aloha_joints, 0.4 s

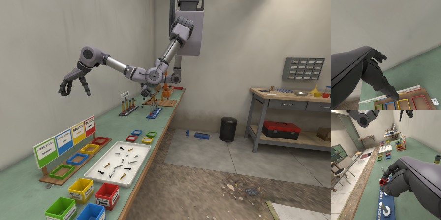R joints -4 10 101 71 -109 -29, 268 -143 145, -69 34 -63, 43 90 2, 4, tips 13 33 124, 22 60 125, 5 45 63, -12 43 56, -28 41 51. L joints 25 25 91 25 -79 1, 592 425 283, 0 0 -100, -100 0 0, 96, tips 15 12 123, 26 -105 124, 5 -106 125, -16 -106 122, -40 -102 103. Torso joints 647. Base. Camera 110 1223 464, 2 -95 -31, -100 -3 2
[0.429, 0.433, 1.594, 0.432, -1.375, 0.010, 1.00, 0.015, 0.012, 0.123, 0.026, -0.105, 0.124, 0.005, -0.106, 0.125, -0.016, -0.106, 0.122, -0.040, -0.102, 0.103, -0.063, 0.178, 1.768, 1.245, -1.906, -0.512, 0.04, 0.013, 0.033, 0.124, 0.022, 0.060, 0.125, 0.005, 0.045, 0.063, -0.012, 0.043, 0.056, -0.028, 0.041, 0.051, 0.647, 0.000, 0.000, 0.000]

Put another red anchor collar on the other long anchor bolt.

[0.429, 0.432, 1.594, 0.431, -1.375, 0.010, 1.00, 0.015, 0.012, 0.123, 0.026, -0.105, 0.124, 0.005, -0.106, 0.125, -0.016, -0.106, 0.122, -0.040, -0.102, 0.103, -0.104, 0.140, 1.729, 1.231, -1.898, -0.249, 0.00, 0.019, 0.046, 0.120, 0.021, 0.047, 0.120, 0.005, 0.045, 0.063, -0.012, 0.043, 0.056, -0.028, 0.041, 0.051, 0.647, 0.000, 0.000, 0.000]
